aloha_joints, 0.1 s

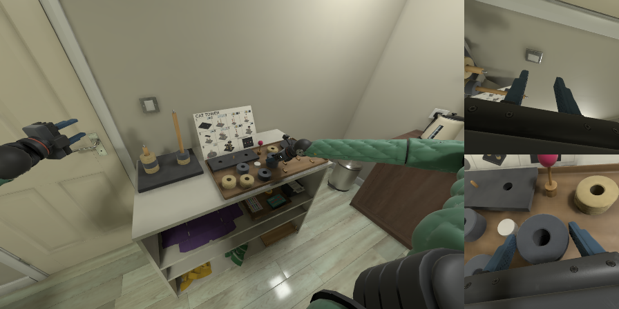R joints 101 84 -121 109 -107 23 15, 754 -550 921, 70 26 -67, 35 -94 0, 86. L joints 61 67 -57 119 16 -25 -25, 840 294 1221, 90 -43 0, 0 0 100, 44. Torso joints 686. Base. Head -22 34. Camera 143 -35 1464, 76 -31 -57, -38 -93 0
[1.069, 1.171, -0.997, 2.081, 0.282, -0.434, -0.440, 0.40, 1.759, 1.460, -2.108, 1.906, -1.874, 0.400, 0.255, 0.78, 0.686, 0.000, 0.000, 0.000, -0.388, 0.595]

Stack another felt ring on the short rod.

[1.069, 1.171, -0.997, 2.081, 0.282, -0.434, -0.440, 0.40, 1.758, 1.460, -2.108, 1.906, -1.873, 0.400, 0.255, 0.78, 0.686, 0.000, 0.000, 0.000, -0.386, 0.595]
